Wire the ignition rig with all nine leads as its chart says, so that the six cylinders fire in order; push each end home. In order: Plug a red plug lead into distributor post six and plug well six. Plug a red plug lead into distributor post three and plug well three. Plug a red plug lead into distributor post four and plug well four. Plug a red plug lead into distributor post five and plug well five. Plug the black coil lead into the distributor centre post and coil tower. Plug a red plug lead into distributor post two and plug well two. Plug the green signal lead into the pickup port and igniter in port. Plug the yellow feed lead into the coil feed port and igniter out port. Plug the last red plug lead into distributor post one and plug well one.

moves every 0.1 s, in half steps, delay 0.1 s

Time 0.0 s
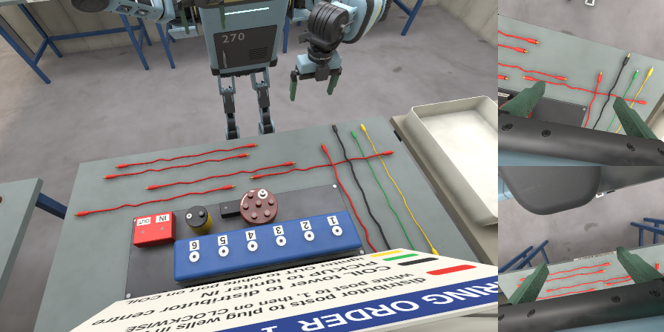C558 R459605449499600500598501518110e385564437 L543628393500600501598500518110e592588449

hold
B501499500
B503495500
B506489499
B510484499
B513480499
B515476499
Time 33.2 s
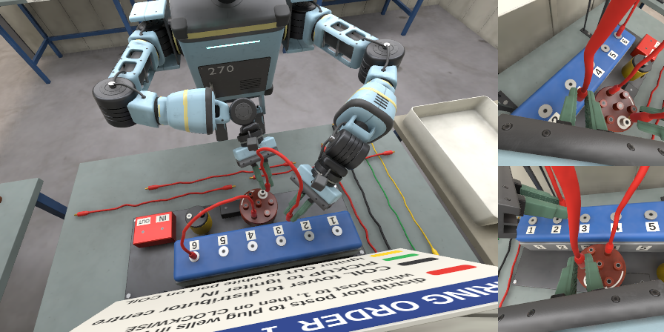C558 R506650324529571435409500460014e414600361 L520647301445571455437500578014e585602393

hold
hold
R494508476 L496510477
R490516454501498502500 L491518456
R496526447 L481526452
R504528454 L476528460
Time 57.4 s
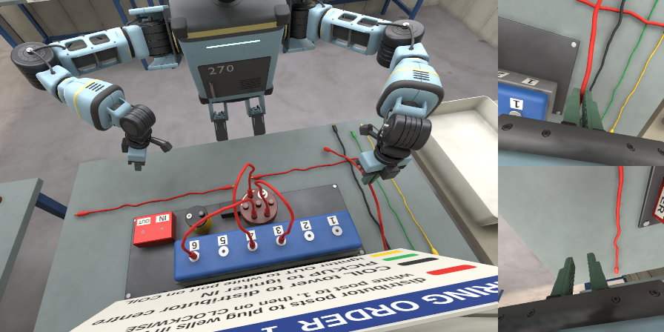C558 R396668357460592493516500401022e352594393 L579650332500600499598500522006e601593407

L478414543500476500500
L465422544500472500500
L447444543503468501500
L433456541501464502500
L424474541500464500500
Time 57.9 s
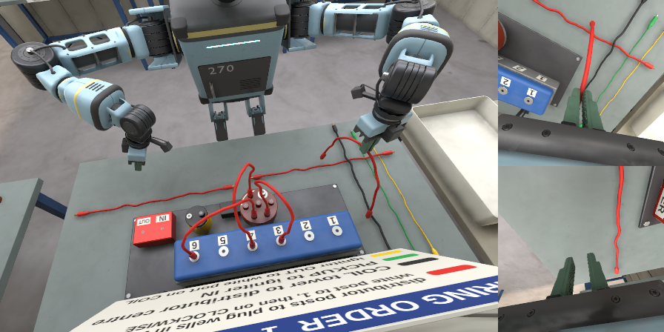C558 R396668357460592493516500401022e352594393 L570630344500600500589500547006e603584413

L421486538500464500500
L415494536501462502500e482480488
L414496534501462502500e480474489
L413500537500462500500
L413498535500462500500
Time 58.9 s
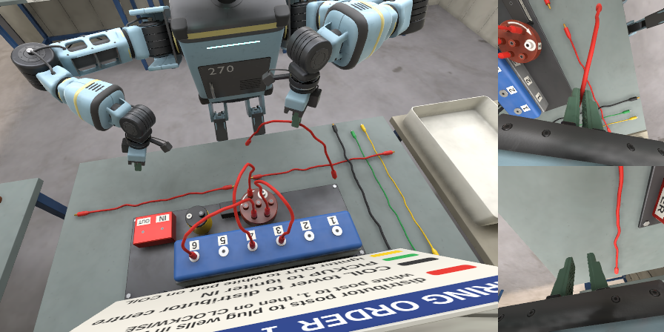C558 R396668357460592493516500401022e352594393 L523627365500600500537500593006e588572403

L414500534500462500500
L416504533500462500500
L421508533501464502500
L439530525499466503500e453486484
L460554518498470501500
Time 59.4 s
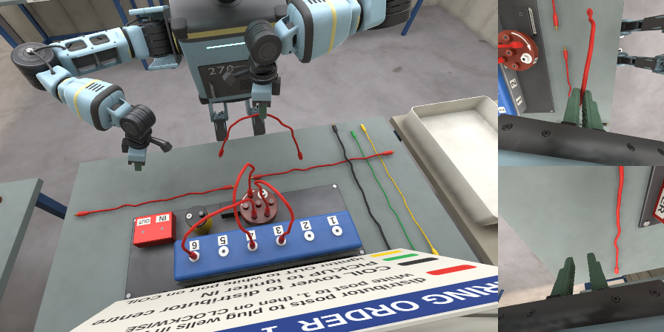C558 R396668357460592493516500401022e352594393 L501628374500600500503500600006e572566397

L480576509500476500500
L494592501501482502500
L501596497
L502592499500498500500e488536479
L501590502e486536478
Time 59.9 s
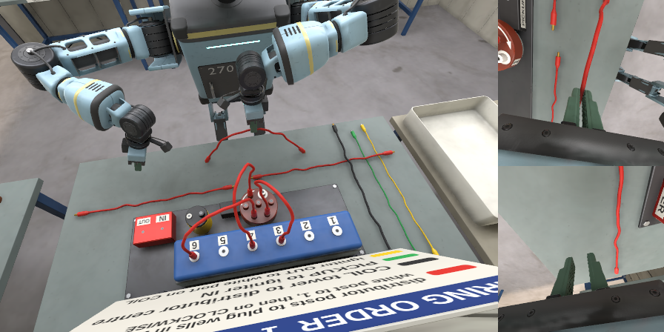C558 R396668357460592493516500401022e352594393 L497651375500600500486500599006e568575391

L500590500
L500592500
L499590498
L500586500
L500582500e487544486
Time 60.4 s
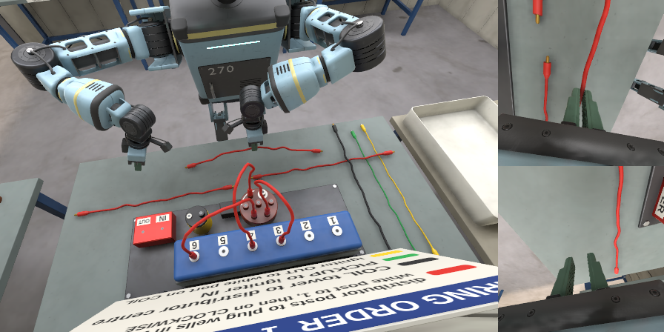C558 R396668357460592493516500401022e352594393 L497676376500600501486499599006e564589385

L500574500e484542488
L500560500e490534492
L500534500
hold
hold
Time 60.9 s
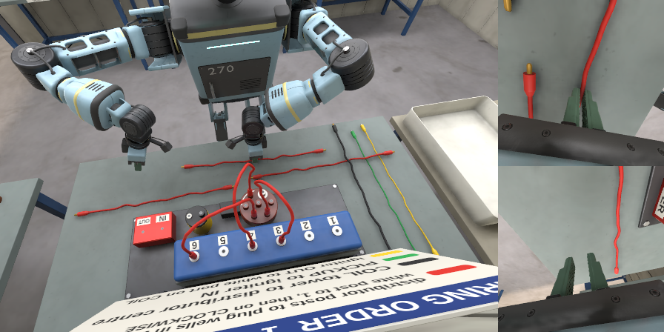C558 R396668357460592493516500401022e352594393 L497692375500600500486500599006e562596383

hold
L500500500
L500500500500500500512
hold
hold
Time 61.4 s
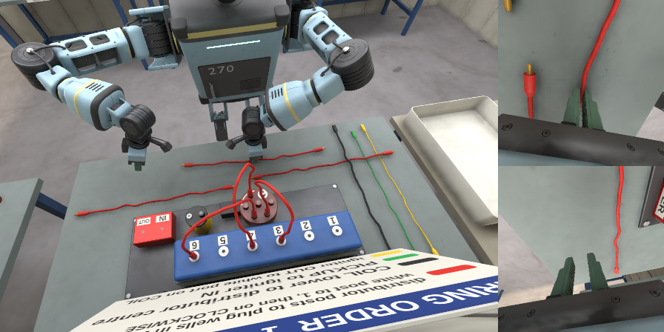C558 R396668357460592493516500401022e352594393 L497692376500600500486500599016e562596383

hold
L503496501500500500504
R505502502500502500500 L517474503500500496500
R514504507501504502500 L537452505501498488500
R525508513501504502500 L562452512503498481500
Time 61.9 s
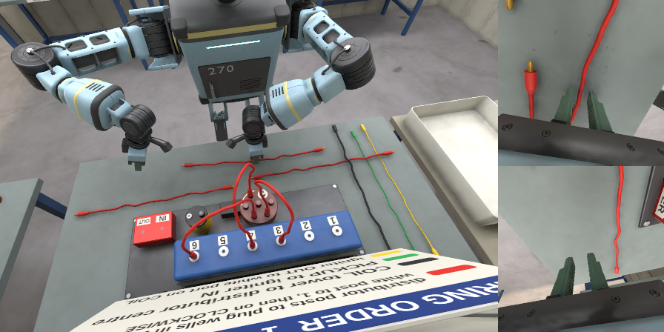C558 R397668357460592494515500401022e353594391 L500688376503600500486500599022e564592385

R536514517500506500500 L584464515504500479500
R545518522500506500500 L600478517504500479500e542462525
R553518525500506500500 L607484518504498479500
R560520526500506500500 L609488519504498479500
R562520527500506500500 L609492519503500481500e567498536
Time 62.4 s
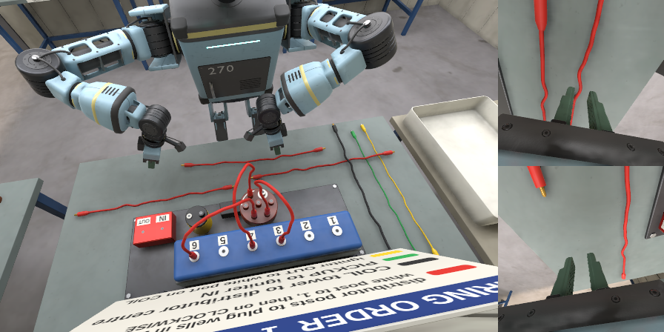C558 R409672363459591496509500400022e363595381 L525680380522598503485500599022e577583392

R568518529500504500500 L609492517503500483500e583520544
R572518529500504500500 L610492516503498483500e587532551
R576516527500504500500 L610492516503498481500e582532555
R570514528502504499500 L600492517503500483500e568526553
R543508518 L561494510501500488500e542518536
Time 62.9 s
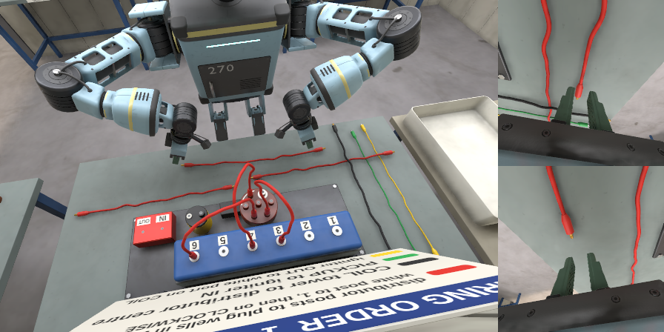C558 R428677370459591498505500400022e381597369 L555678385537593506484500599022e599590406

R513502505 L519496503e514506511
hold
R496502502500500500500
hold
hold
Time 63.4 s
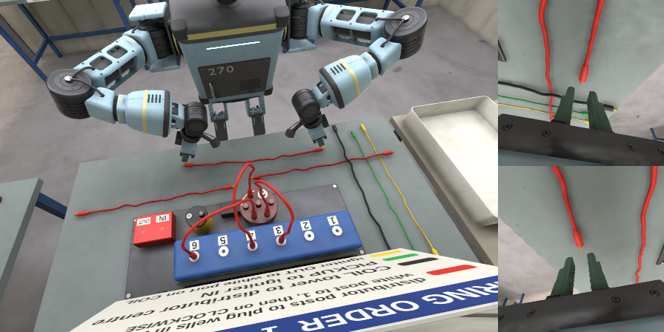C558 R432678372459591498504500400022e383598368 L560677386540591506484500599022e600590407

R497514499499500513500 L503514501503498488500
R496528500499500527500 L504528500506496473500
R496534500500500533500 L506534499506496469500
R496532500498498534500e576522479 L506530499506496469500
R496530502498498529500 L503530503506496469500
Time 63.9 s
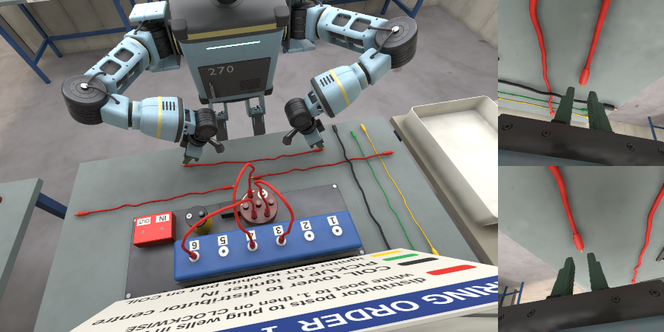C558 R431684372442581498505500400022e397603363 L561683386556582511482500598022e589595396

R497526503498500525500 L502528504506496473500
R499526503499500518500 L501526502503498483500
R500520500 L502520499
R500518500 L502518499
R500518500500500500500 L500518500500500500500
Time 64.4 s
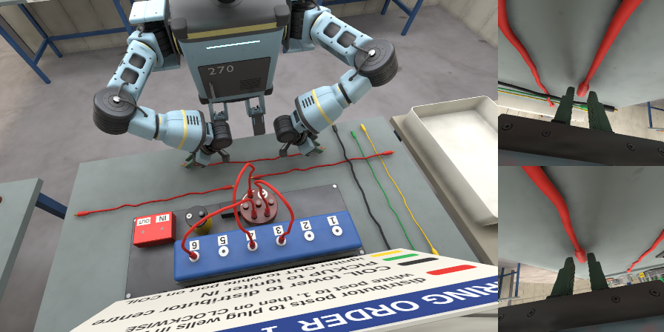C558 R430690372429571496505500400022e406608361 L562690386569571514480500598022e581602391

L498512501
R500506500
R500506500499500498478 L500506500501500502478
hold
R500506496499500498500
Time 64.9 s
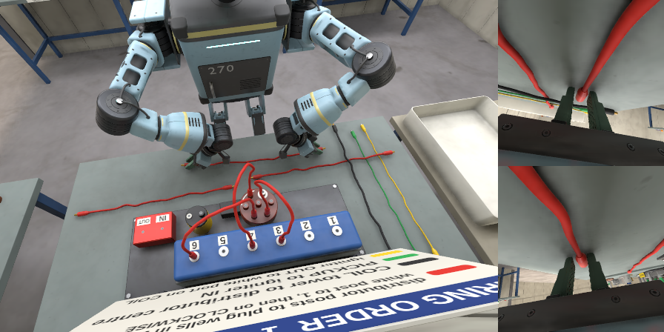C558 R430691373429570497505501400014e407609361 L562691387570570515480499598014e581603390

hold
hold
hold
R506474493498500486500 L493474494495502513500
R512444492498500472500 L488444492492502526500
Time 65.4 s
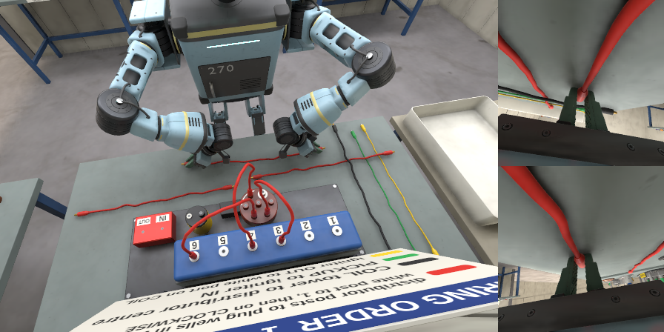C558 R431690373432573497505500400014e405608361 L561689386567573514480500598014e583601392

R514432496499502468500 L486432493492502530500
R513442499499506468500 L487444495494502531500
R513452494500508465500 L488452488493502534500
R511460491501510464500 L489460485494502536500e551472554
R510462489500510465500e432476530 L489462485494502536500
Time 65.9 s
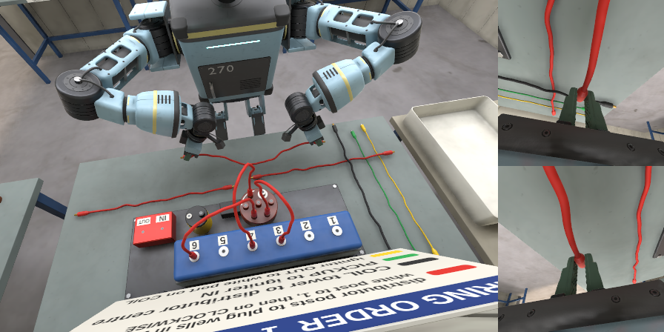C558 R435675371458591499499498400014e385597367 L558674383541591507482501598014e598589405

R511462491500510465500 L487462486493502534500
R513462485498512466500 L486464482495500533500
R513466481498514466500 L486470478495500533500
R515472474496516467500 L483474468494498531500
R516480467493518470500 L480480461493496529500
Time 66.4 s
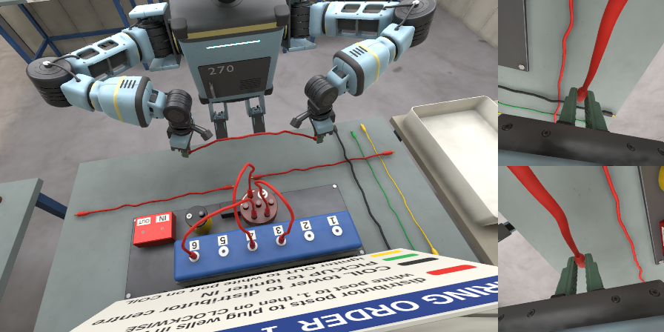C558 R438665366490599499486498401014e369594376 L553665377511599501482501598014e608588418

R518484461492520473500 L478484455493496529500
R519484459491522471500 L477486453493496529500
R518484457491522471500 L478486451493496529500
R518484457491522471500 L478486451493496527500
R520484456491522471500e481504515 L476484452493496527500e501508502
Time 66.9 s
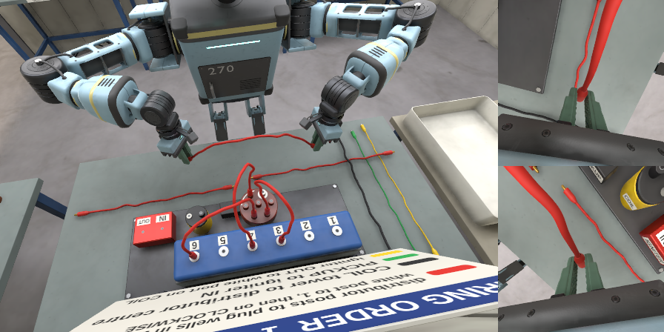C558 R443660355516598491465497406014e361597382 L547660364484599495477501597014e610592419

R519484454490522474500 L475484454493496529500e502510499
R521484449489524476500 L472486453493494527500e500514496
R526484445489526476500 L471488454492492526500e495516489
R531482438487528480500 L467486456492492526500e495514489
R536484433486528482500 L463488457492492526500e495514489
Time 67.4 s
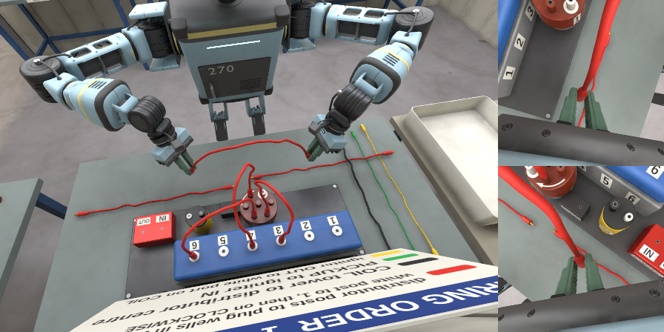C558 R450656340533591475443498418014e360598383 L539656352460591487471501596014e609595417

R540484427485530485500 L461490458493492523500
R544482421485530485500 L460488459492492521500
R548486417485530487500 L458490460493492519500
R554484415485532485500 L458488460493492519500
R555486412483532486500e564500462 L458488460493494519500
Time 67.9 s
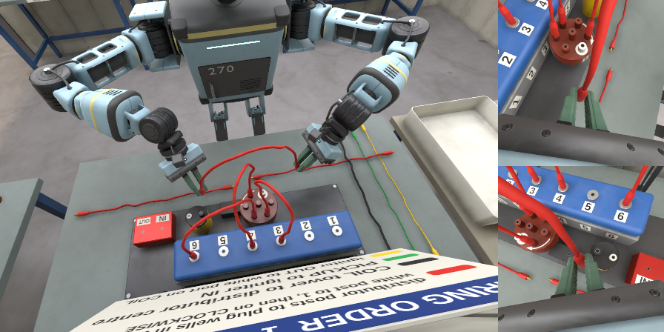C558 R462652318534581453422497438014e372599373 L528653340444580478464501593014e606599412

R554488410484530488500 L457488458493494519500
R555486407485530487500 L455486454492492517500
R548492412485530487500 L459490457496492515500
R530494445490518492500 L474490472
R510498482 L492496493497500503500
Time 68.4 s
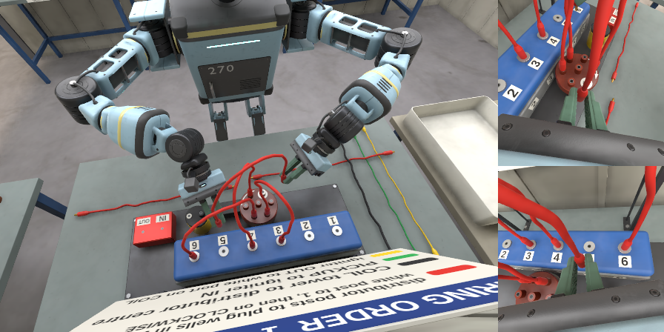C558 R475649296529571435409500459014e390602365 L518650329436571471458499591014e600602405

L498498501498500501500
L501500502
hold
hold
hold
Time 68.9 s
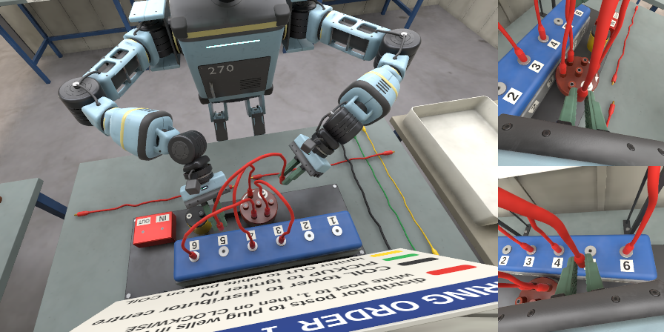C558 R475649295529570435409500459014e390602365 L517650329435570470458500591014e600603405

R500500500500502500500
hold
R499504492497500499500 L495502494499500503500
R494510472495500498500 L484510474495502509500
R493518455495500498500 L474518461493502514500
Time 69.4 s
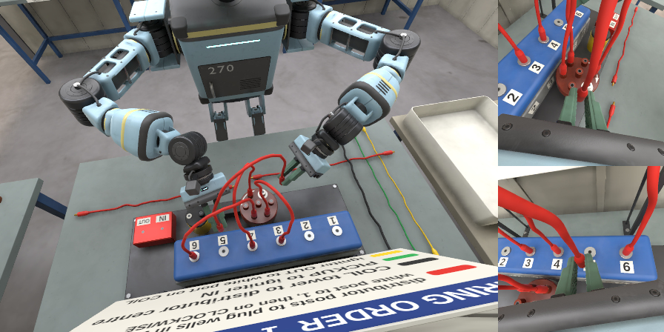C558 R474650293529569433408500460014e390603365 L516651327433568470459500591014e599605404

R502524451497498497500e521512493 L467524465
R509526461 L469524475497500503500
R505526478 L481526487
R503524492 L493524494
L497514499
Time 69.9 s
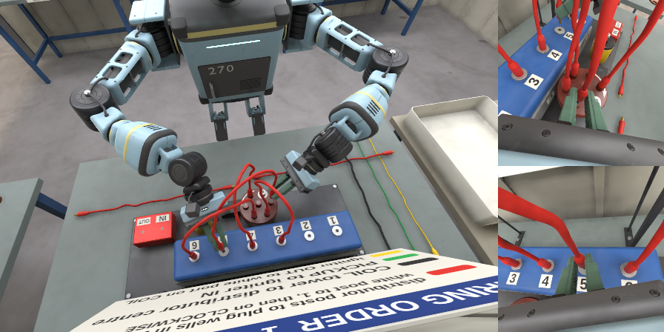C558 R475657284530568433409500459014e395607363 L510658321430564469459500591014e593611399

R500502500
hold
hold
R500506500 L500504500
R500510500 L502510499
R500514500 L502516499
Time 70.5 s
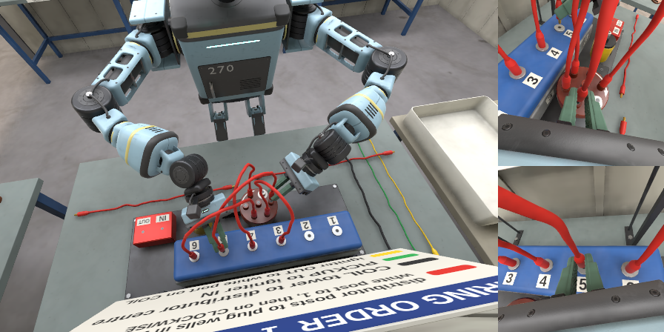C558 R475659284530567433409500459014e395608363 L510659321430564469459500591014e593612399

R500518500 L500518500
R500524500503500501500 L498524501501500497500
R499528498503500503500 L500528500
R499532498 L499534498503500497500e492506493
R499538498505502502500 L499538498
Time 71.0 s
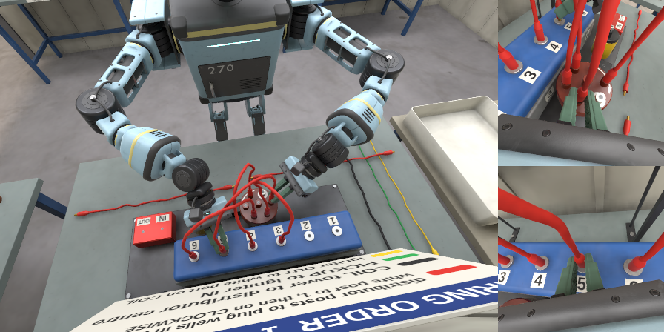C558 R475663284530568433409500459014e396611363 L510663321430565468459501591014e592614399

R499536498 L499536498
L499532498504502494500
hold
hold
R499514498503500501500 L499514498502500499500
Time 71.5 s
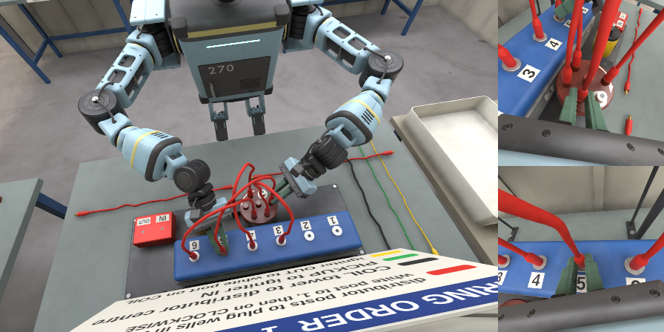C558 R475664284529568432408500460014e396612363 L510664321431565468459501591014e592614398

R498502501500500500500e496492500 L500502500501500502500
R498500501 L500498500
R498498501 L500496500
hold
hold
R500498500500500500510 L500496500500500500510
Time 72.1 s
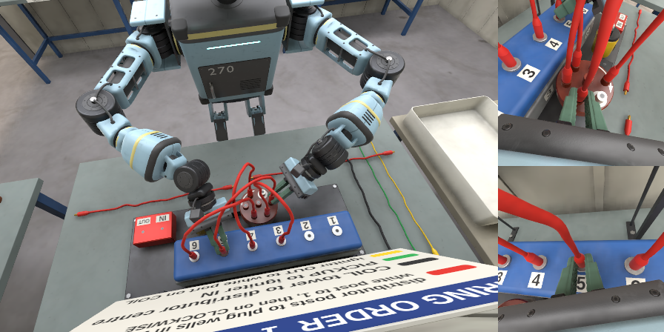C558 R475664284530567432408500460014e395611363 L510664321430565469459500591014e593614399

R500498500500500500508 L500496500499500503508
hold
R500502500
R493498514501498502500 L513498505499502498500
R480488538502496504500 L538490516498506496500
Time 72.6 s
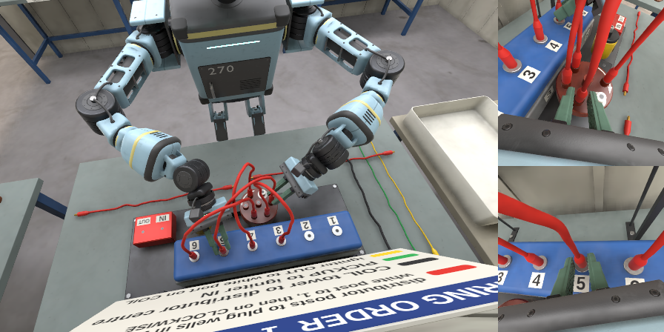C558 R475663285530568432408500460022e394610363 L510664321430564469460500591022e594614399

R469484553503492507500 L553486525498510495500
R466490557506488513500 L556492527496518491500
R463500554511484519500 L553500525494526487500
R461504550514480522500e465466516 L551506521493530485500
R461504550512478523500e467468515 L551508521493530484500
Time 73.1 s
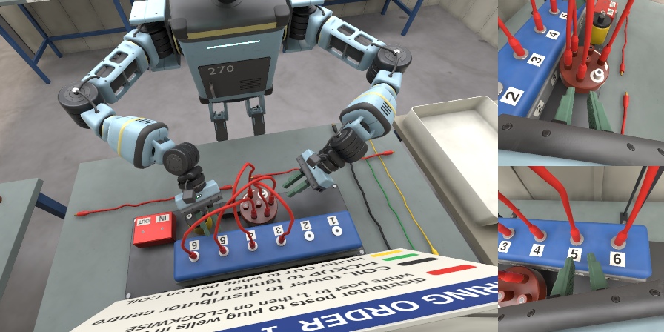C558 R466661299528575440414492450022e382604368 L524661327431568477475507597022e600614406

R461504550512478523500e470472516 L551508521492530482500
R460508548514478522500 L549510522492532482500
R462500543512478521500 L549506517491532484500
R463510545512478523500 L548514520493532484500
R464504542512480523500 L548510518493532484500
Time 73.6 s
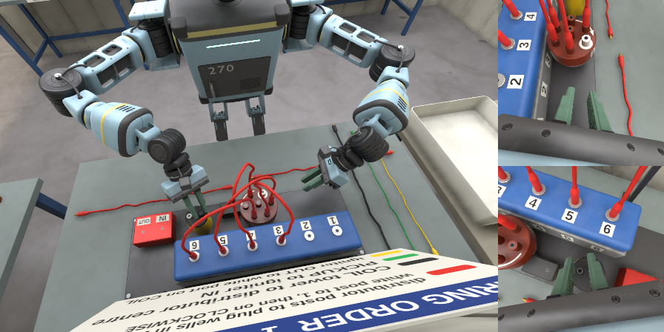C558 R455662312523586455429483432022e375598372 L538664333438578491507517598022e603612408

R462506543512480523500 L548510518493532484500
R462506543512480523500 L549512515493530484500
R463506541512478523500 L549512515490532483500
R463508539512478521500 L549512515490532483500e506488504
R463508539512480521500e491486509 L547512516493530484500e505486502
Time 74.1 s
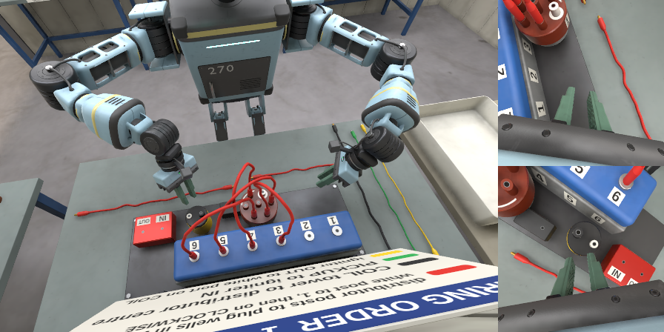C558 R445663324511594468449478417022e371596375 L551667337449586501539522589022e604611409

R463508539512480523500e493482508 L546512514493530484500
R463504539512480523500 L546512514491532484500
R461508540512480523500 L546514514493532484500
R459510540512480523500 L546516514492532482500
R459506540512480521500 L545512513490532483500
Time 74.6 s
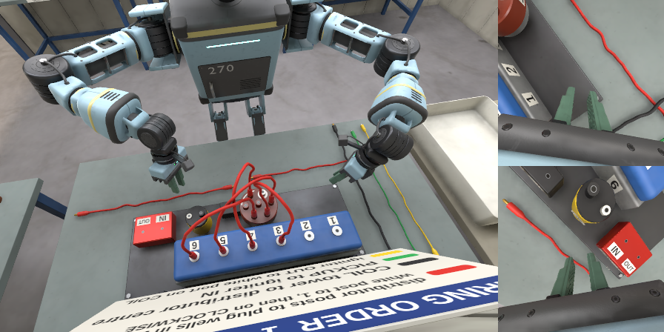C558 R435665335496598480471480406022e368593377 L564670341464593507567520572022e605609411

R459508540512480521500 L546512514493530484500
R456508539512480523500 L546512514493530484500
R456506539512480523500 L545512513493532484500
R455506542512480521500 L545512513493532484500
R453506543512480521500e488490512 L545510513490532483500
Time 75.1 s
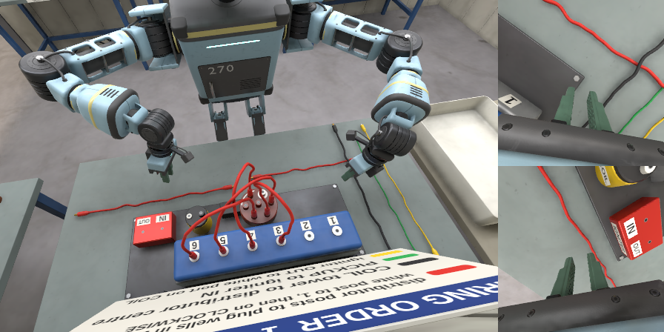C558 R423667346479597489493487401022e365592380 L577674345482598507587513547022e608608414

R450506544512480523500 L546510514490530483500
R450504544512478523500 L545510513491530484500
R450508544512480523500 L546514514493532484500
R462502532507486516500 L535506509494524487500
R483500516503492507500 L517502503498510495500
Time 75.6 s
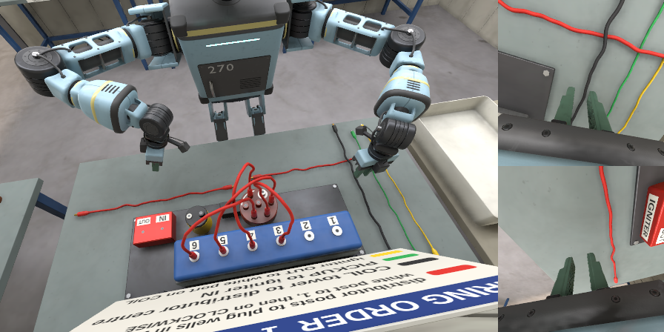C558 R410668358461592493514499401022e361591383 L589676349498600501598501518022e612607420

L504502500499502498500
hold
hold
L498540501
L498578501
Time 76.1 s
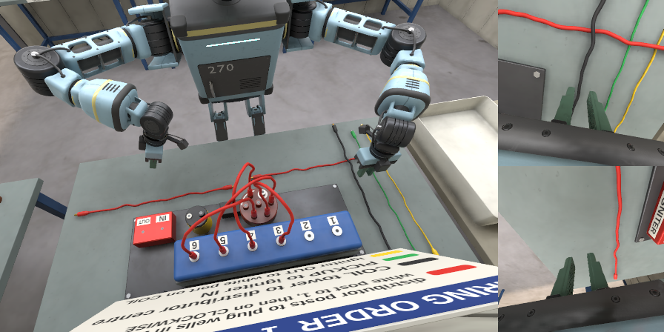C558 R409668359460591493516500401022e361591384 L590677349500600500599500516022e612608420

L500574500
R499500498 L499546498497500499500
L500528500
L498520501
L500512500
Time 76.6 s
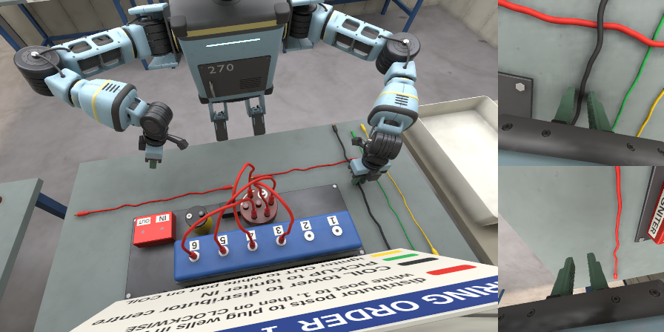C558 R408668359460591493516500401022e361592384 L590692349500600500599500516022e610614419

L500506500
hold
L500506500500500500479
hold
hold
hold
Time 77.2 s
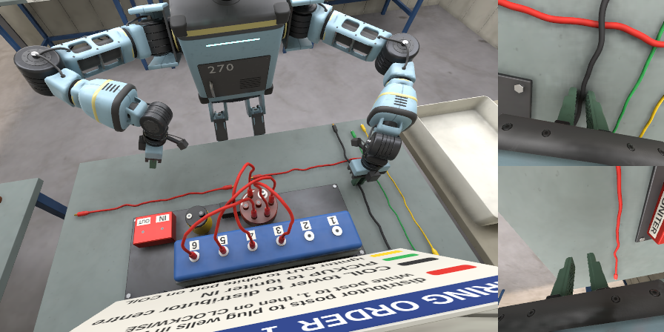C558 R408668359460591493516500401022e361592384 L590693349500600499599500516006e610614419

hold
hold
L500468504
L500430509502500499500
L500406511
L498406514e512458517
